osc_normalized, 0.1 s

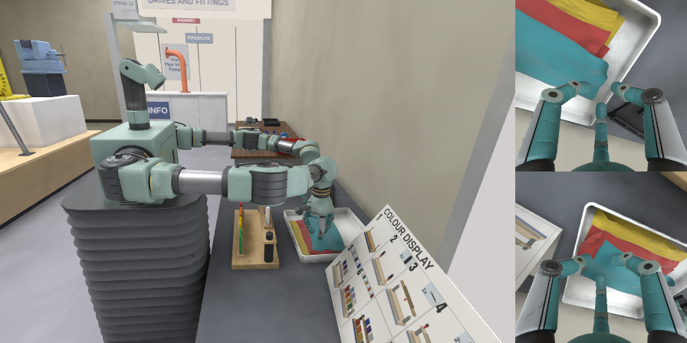R 622 -104 93, 7 0 -100, 13 99 1, 33, tips 0 -24 147, 21 12 147, -21 12 147. L 663 116 88, 14 0 -99, -80 59 -12, 34, tips 0 25 146, 22 -12 146, -21 -12 146. Base. Camera 331 -830 617, 9 93 -37, 100 -9 1

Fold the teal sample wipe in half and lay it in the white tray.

[-0.001, -0.002, 0.013, -0.007, 0.000, 0.000, 0.54, 0.000, 0.000, 0.000, 0.000, 0.000, 0.000, 0.000, 0.000, 0.000, -0.002, -0.001, 0.011, 0.000, 0.000, 0.000, 0.52, 0.000, 0.000, 0.000, 0.000, 0.000, 0.000, 0.000, 0.000, 0.000, 0.000, 0.000, 0.000]
